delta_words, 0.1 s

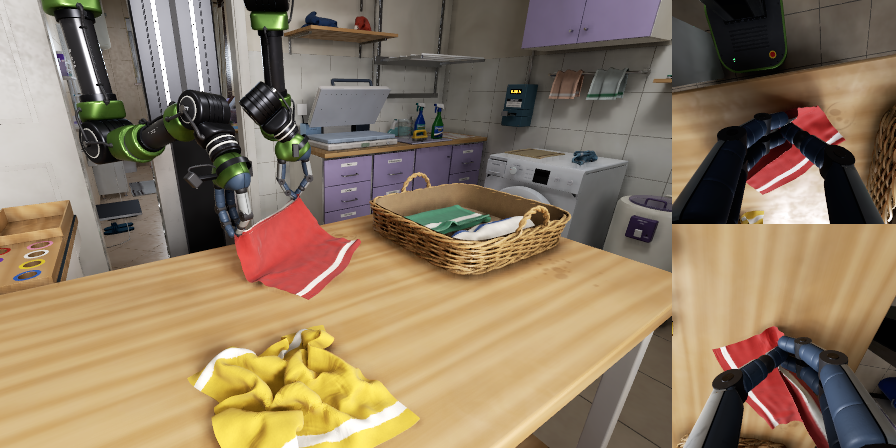R -201 265 654, 0 100 0, -74 0 67, 0, tips 0 -5 144, 12 2 147, -12 2 146. L -107 255 882, 0 100 1, 96 -1 29, 0, tips 0 5 145, 12 -4 147, -12 -4 146. Base. Camera 1263, 0 36 93, 100 0 0

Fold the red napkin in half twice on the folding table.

R right 8 down 1 near 3t500527483i500477486m500478487 L right 8 near 4 open 1t500471481i500524487m500522487 B500500500
